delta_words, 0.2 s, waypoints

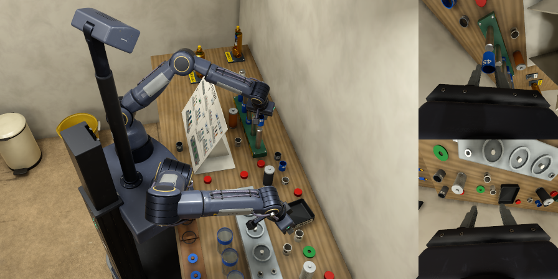R 234 1169 700, 35 91 20, -48 -1 88, 52. L 206 1187 1249, 14 91 38, -94 0 34, 31. Base. Camera 1416, -1 73 68, 100 2 0

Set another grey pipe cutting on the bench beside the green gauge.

R right 31 down 21 near 47 tipaway 1 cw 1 tipright 3 L right 0 tipaway 0 close 31 B500500500
